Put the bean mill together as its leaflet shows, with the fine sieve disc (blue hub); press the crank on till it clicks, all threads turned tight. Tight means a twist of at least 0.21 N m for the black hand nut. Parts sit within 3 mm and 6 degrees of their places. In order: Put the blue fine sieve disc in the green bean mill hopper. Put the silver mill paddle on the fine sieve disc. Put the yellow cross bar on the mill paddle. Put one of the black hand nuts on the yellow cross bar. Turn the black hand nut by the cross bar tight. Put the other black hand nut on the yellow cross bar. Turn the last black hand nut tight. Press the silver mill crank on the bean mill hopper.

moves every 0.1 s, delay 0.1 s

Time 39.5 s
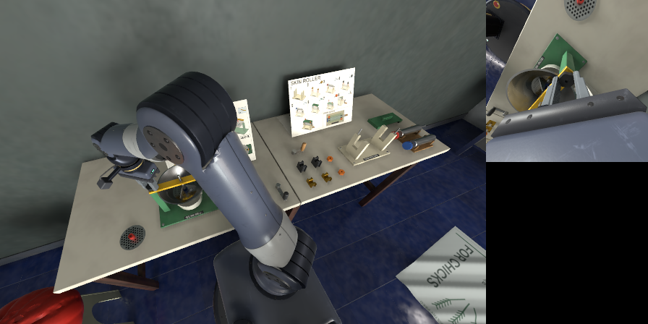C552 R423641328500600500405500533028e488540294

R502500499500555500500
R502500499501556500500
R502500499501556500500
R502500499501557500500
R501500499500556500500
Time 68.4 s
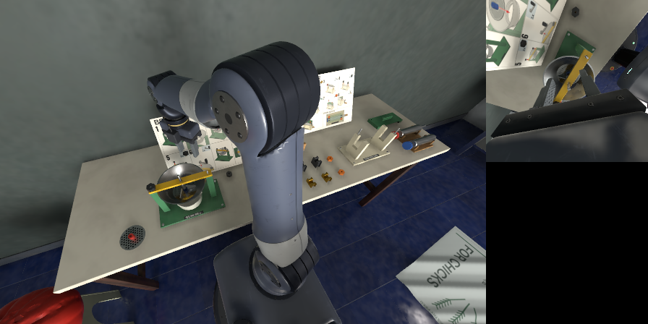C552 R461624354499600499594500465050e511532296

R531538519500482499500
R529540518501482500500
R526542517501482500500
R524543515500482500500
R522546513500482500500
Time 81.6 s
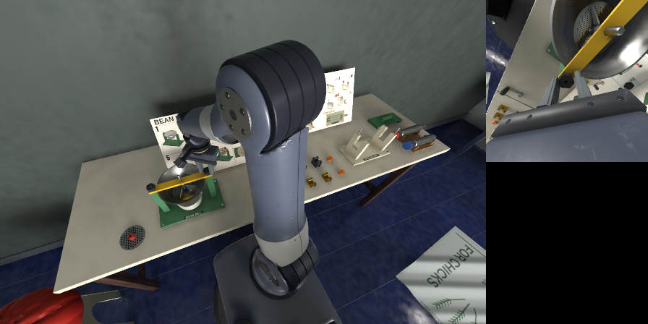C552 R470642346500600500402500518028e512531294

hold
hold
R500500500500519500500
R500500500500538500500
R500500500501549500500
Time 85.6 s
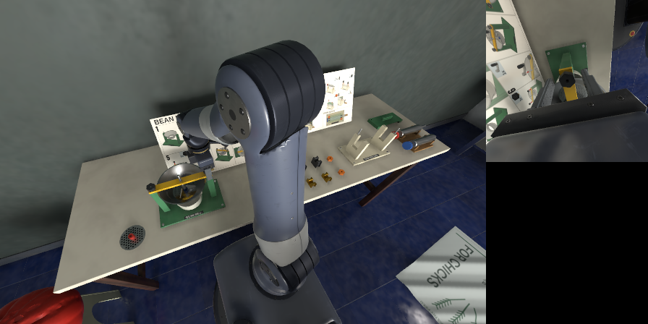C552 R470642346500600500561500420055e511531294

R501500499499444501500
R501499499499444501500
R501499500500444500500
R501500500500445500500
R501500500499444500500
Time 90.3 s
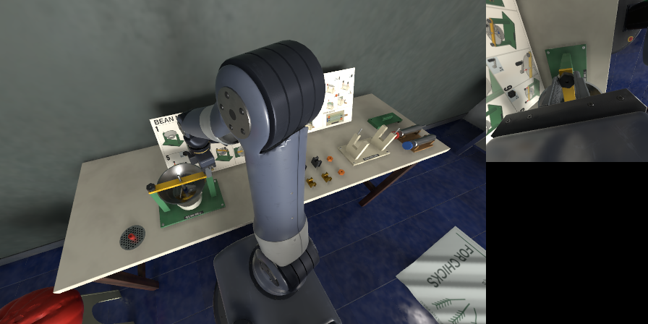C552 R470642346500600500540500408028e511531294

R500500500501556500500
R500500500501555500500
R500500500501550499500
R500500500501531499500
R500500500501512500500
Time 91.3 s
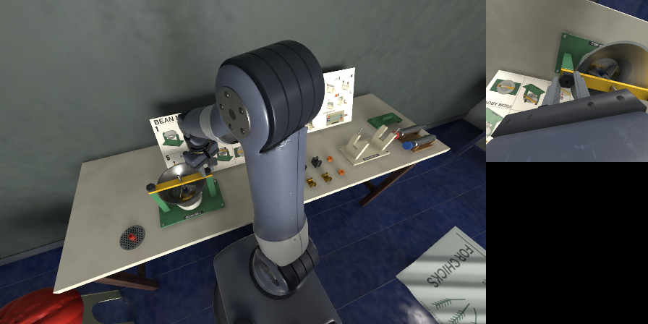C552 R470642346500600499444499417028e511531295

R501499500500446501500
R501499500500445500500
R501499500500445500500
R500500500499444500500
R501500499499444500500
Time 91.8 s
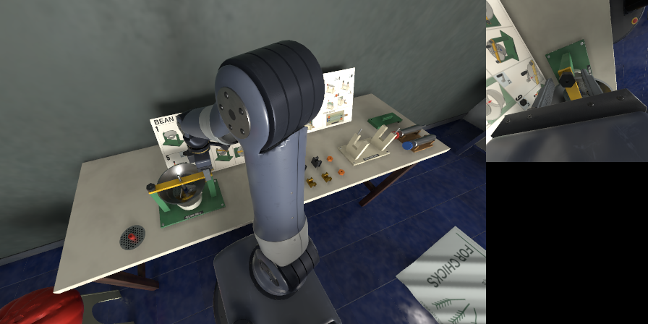C552 R470642346500600500547500412055e511531295

R501500499499445501500
R501499500499444501500
R501499500500444500500
R501500500500445500500
R501500500499444500500
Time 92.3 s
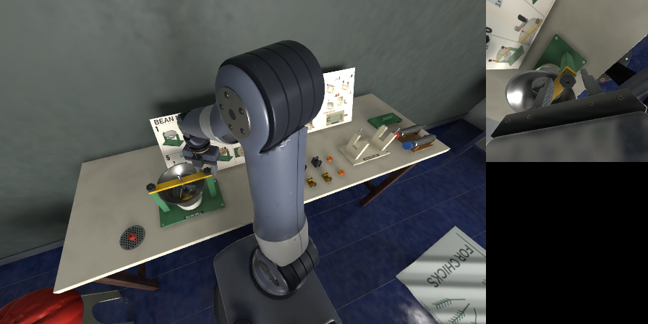C552 R470642346500600500599500486055e511531294

R501499500499444500500
R500499500499444501500
R500500499500445501500
R501500500500445500500
R501499500500444500500
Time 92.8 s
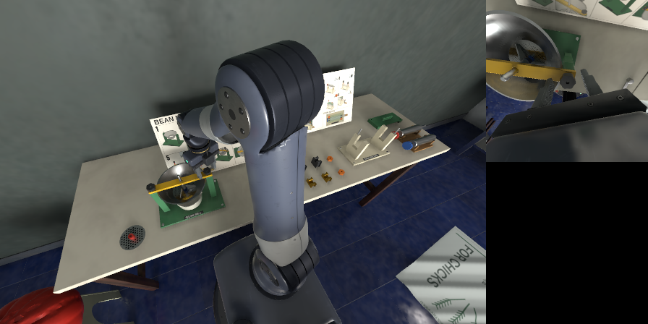C552 R469642346500600500562500578055e511531294

R501499500499443500500
R501500499499444500500
R501500500500444500500
R501500500500444501500
R501499500499445501500
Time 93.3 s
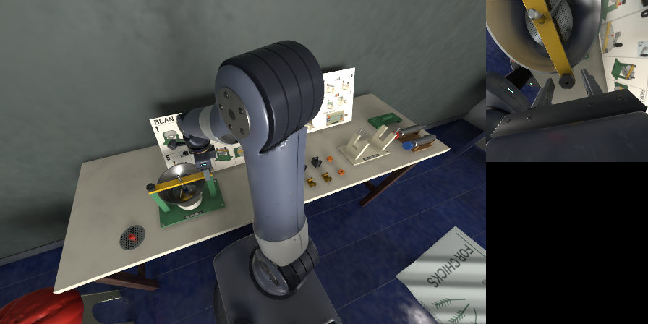C552 R470642346500600500454500589055e511531294

R501499500499445500460
R500499500500448500460
R500500499500455500460
R501500499500473500460
R501500500500491500465
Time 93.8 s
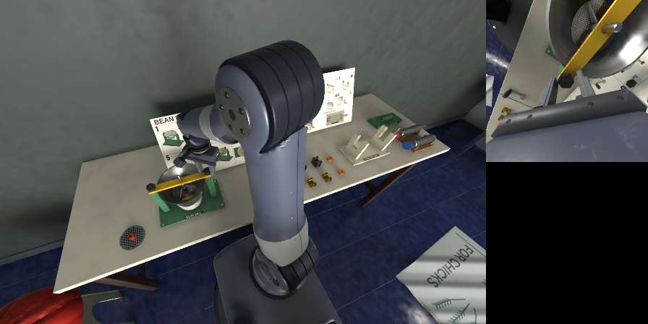C552 R469642346500600500403500523035e511531295

hold
hold
hold
hold
R500499501500519501500
R500499501501539501500
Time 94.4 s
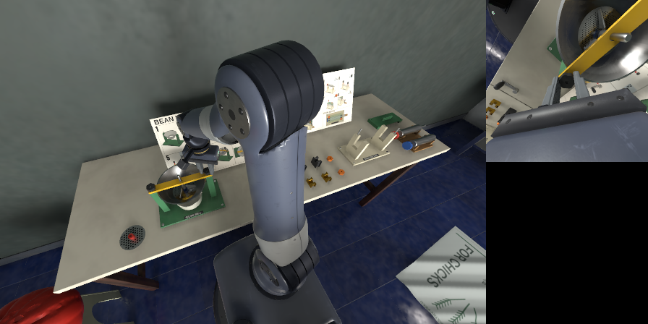C552 R470642346501600500402501518027e511531295

R500499501501550500500
R500499501501554500500
R500499500501557500500
R500499500501557500500
R500499500501557500500
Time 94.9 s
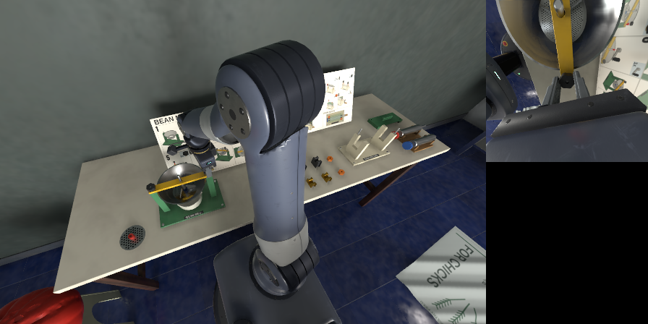C552 R470642346500600500458500591027e511531294

R500500500501556500500
R500500500501556500500
R500500500501556500500
R500500500501556500500
R500500500501556500500
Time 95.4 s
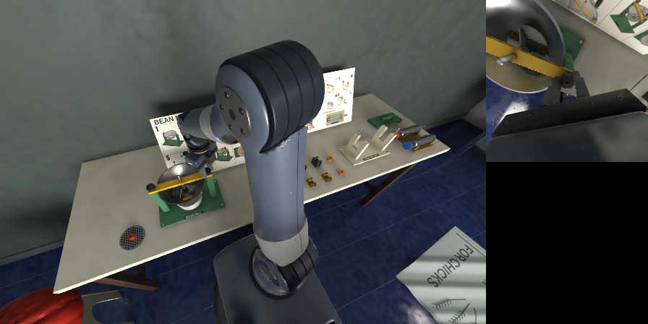C552 R470642346500600500565500576027e511531295

R500500500501556500500
R500500500501556500500
R500500499501556500500
R500500499501555499500
R500499499500556499500
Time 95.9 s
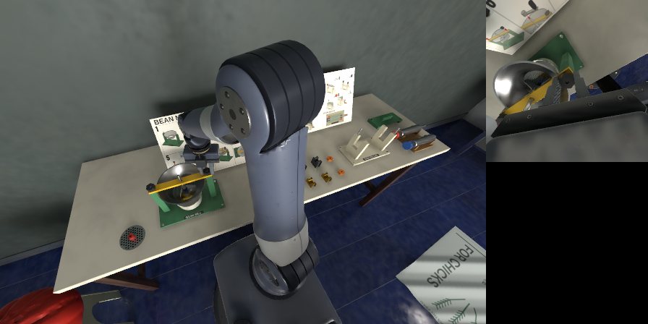C552 R470643346500600500598500482027e511531294

R499499499500556500500
R499499499501556500500
R499500500501555499500
R499500500500556500500
R499500500500556500500
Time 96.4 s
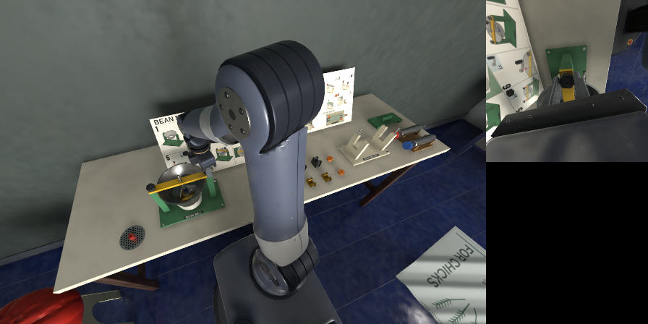C552 R470643346500600500544500410027e511531295

R499500500501556500500
R499500500501555500500
R499500500501552500500
R499500500501545500500
R499500500501527500500
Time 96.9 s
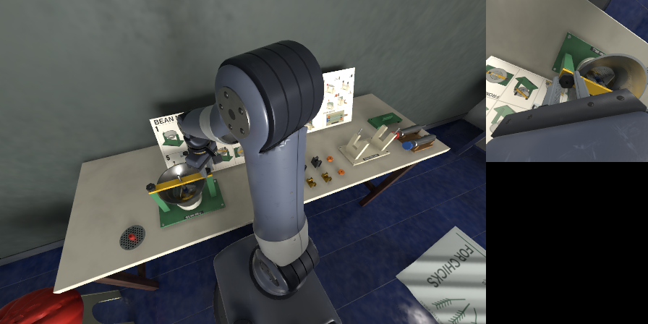C552 R470643346500600500442500419027e511531295

hold
hold
hold
R499499500500488501528
R499499500500474501500
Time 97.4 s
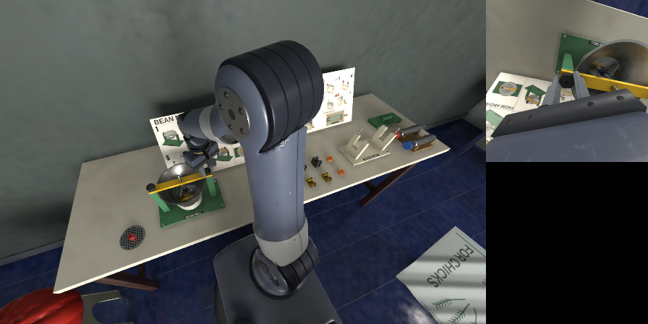C552 R470643346500600499440500420032e511531295

R500500500500460500500
R501500500500450500500
R501500500500445501500
R501500500500444501500
R501499500499444500500
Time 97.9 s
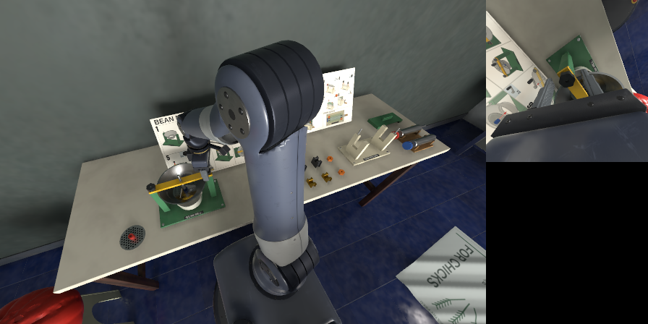C552 R469643346500600500526500403055e511531295

R501499500499444500500
R501500500500444500500
R501500499500444500500
R501499499499444500500
R501499500499445500500
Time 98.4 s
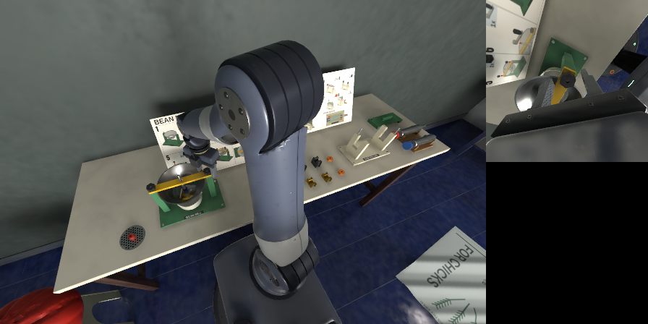C552 R470643346500600500593500464055e511531295

R501500500499445501500
R501500500499444501500
R501500500500444500500
R501499500500444500500
R501499499499445500500
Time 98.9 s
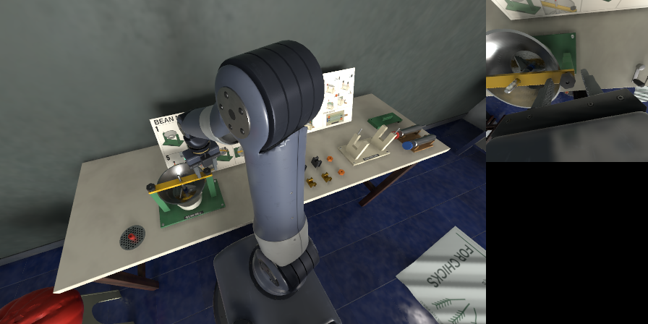C552 R470643346500600500578500562055e511531295

R501499500499444500500
R500500500500445500500
R500500500500444501500
R501500499499444501500
R501499500499445500500
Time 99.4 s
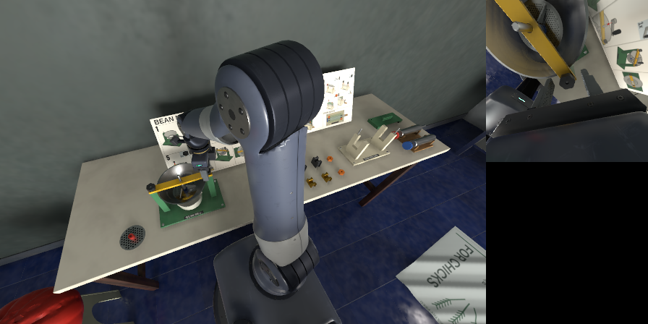C552 R470643346500600500476500597055e511531295

R501499500500444500500
R501499500500444500500
R501500499500444500500
R501500500499447500460
R501500500499455500460
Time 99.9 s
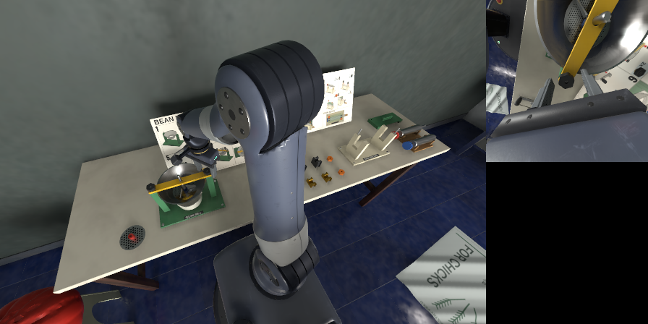C552 R470643346501600500404501529052e511531295

R501499500500468501460
R501499499500482501460
R501499500500494500465
hold
hold
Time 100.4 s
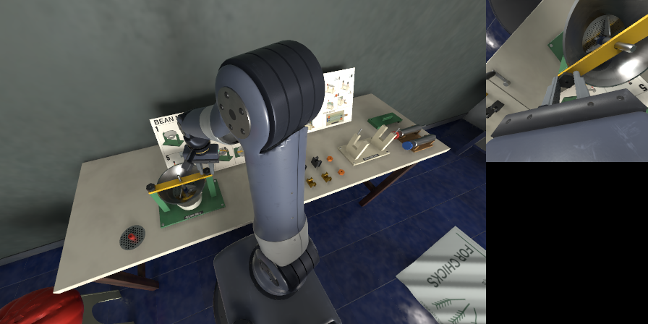C552 R470642346500600500400500498028e511531295

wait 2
R500500500500517500500
R500500500500535500500
R500500500501548500500
R500500500501553500500
R500500500501555500500
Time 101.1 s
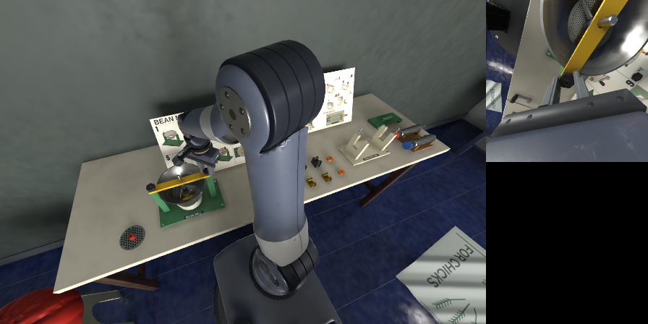C552 R470643346500600500413500550028e511531295

R500500500500556500500
R500500500501556500500
R500500500501556499500
R500500500500556500500
R500500500501556500500
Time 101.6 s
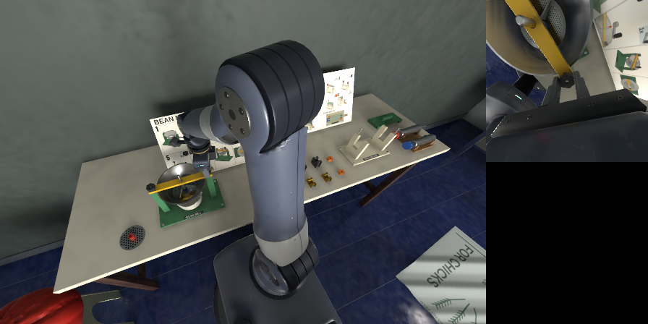C552 R470643346500600500509500600028e511531295

R500500500501556500500
R500500500501556500500
R500500500501556500500
R500500500501555500500
R500500500501556499500
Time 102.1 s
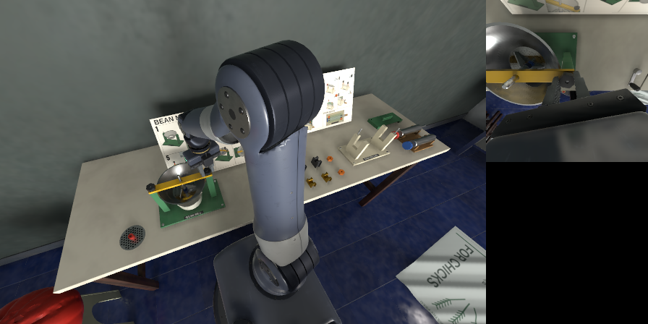C552 R470643346500600499586501551028e511531295

R500500500501556499500
R500500500501556499500
R500500500501556499500
R500500500501556499500
R499500500501556499500
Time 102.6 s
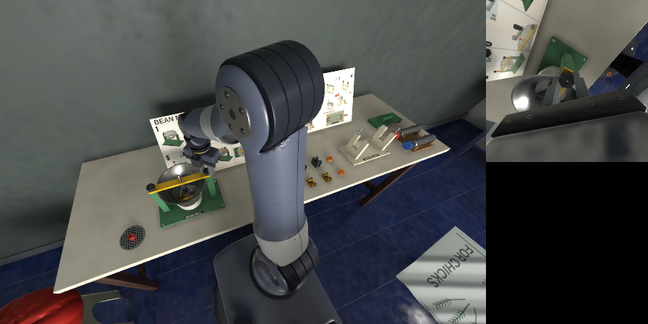C552 R470643346500600500588500452028e511531295

R499500500501556499500
R499500500501555500500
R499500500500550500500
R499500500501543500500
R499500500501536500500
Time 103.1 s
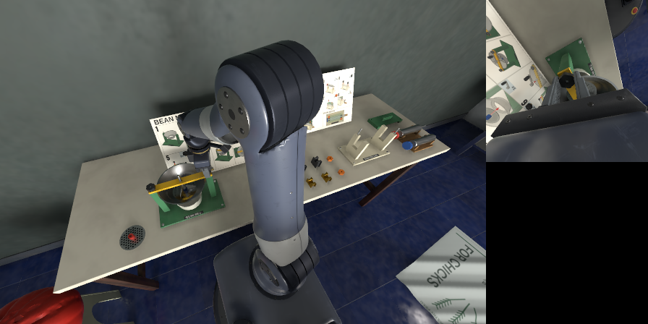C552 R470643346500600500509499400028e511532295

R499500500501531500500
R499500500501529500500
R500500500501528500500
R501500500500528501500
R501500499500526501500
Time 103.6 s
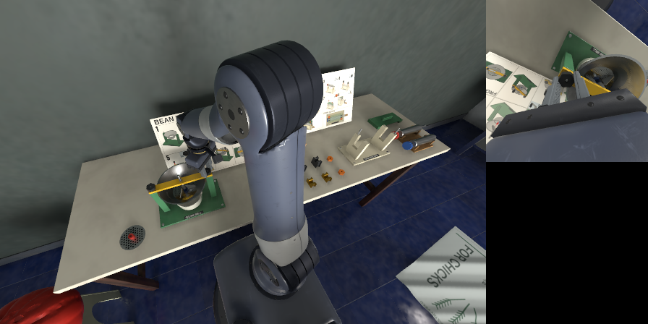C552 R470643346500600500450500413027e511531295

R501500499500517500500
hold
R501500499500502500500
hold
R501500499500501500510
hold
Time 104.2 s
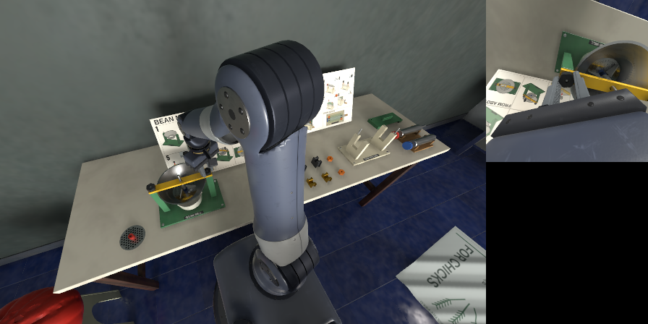C552 R470643346500600500438500422027e511531295

R500499500500501500500
R500499500
R501497500500500500505
R503487500500498500500
R507476502500496500500
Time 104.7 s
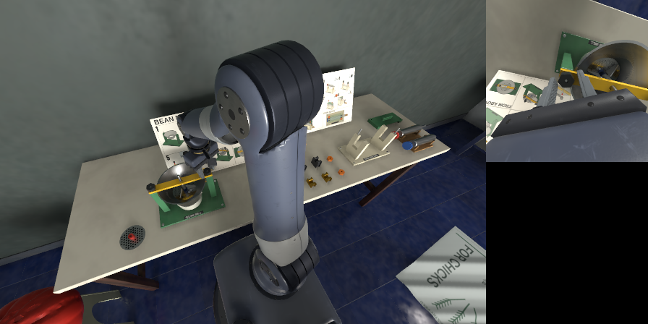C552 R470642346500600500438500422042e512531293

R519475505500491500500
R533481509500487500500
R545492511500483500500
R551503511499482500500
R554512509499481500500
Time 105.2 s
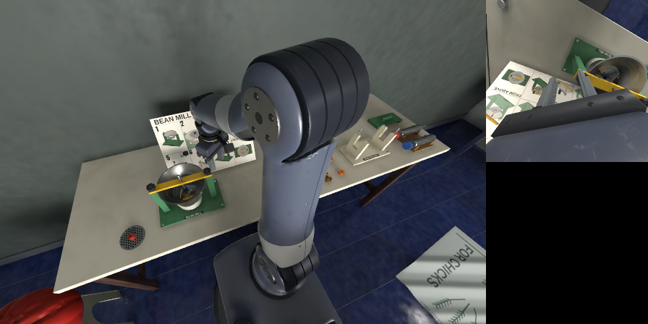C552 R485633350500600500457500410042e521529289

R553518507500481500500
R551522505500481500500
R550526504500481500500
R548529503500481499500
R547531502500481499500
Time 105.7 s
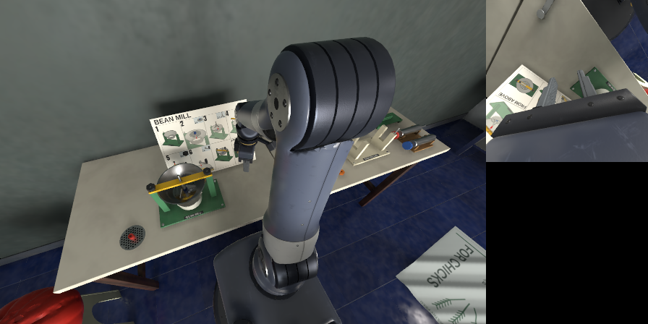C552 R513644354499600499490499400042e526529294

R544533501500481500500
R544535501500481500500
R541536501501481500500
R538535501501482500500
R530529501500486499500
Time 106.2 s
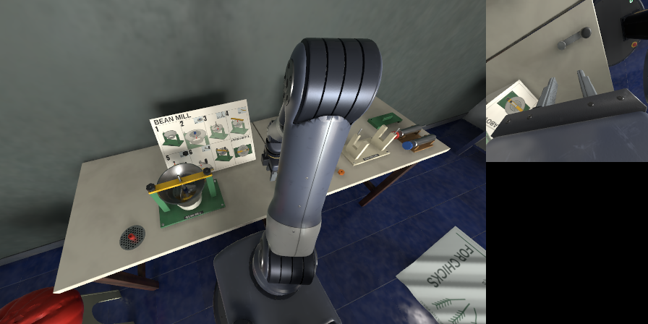C552 R536663355499600500526500403042e534535309

R521521501500490499500
R511511501
R504504500500498500500
hold
hold
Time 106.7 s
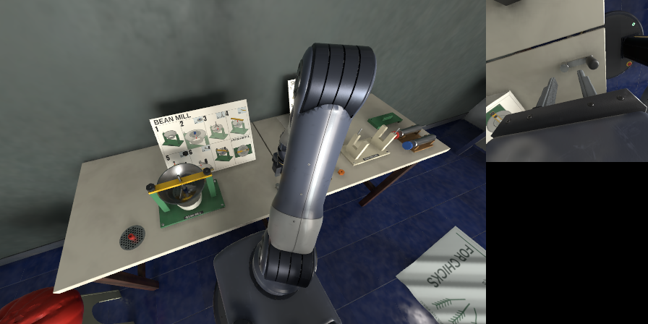C552 R544670356500600499538500407042e537538315

hold
hold
R500510503501501500500
R500521505501502500500
R500525504
R500523502
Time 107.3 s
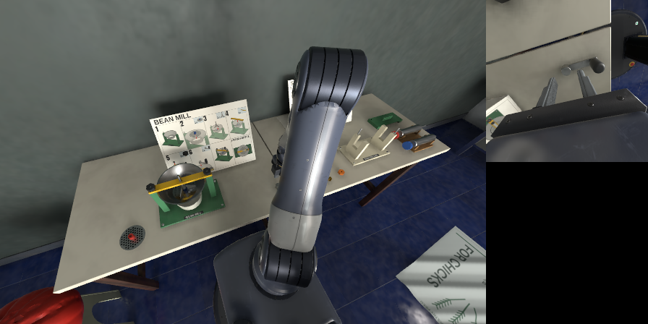C552 R544677357500600500536500407042e538542322

R500521500
R500518500
R501511500
hold
hold
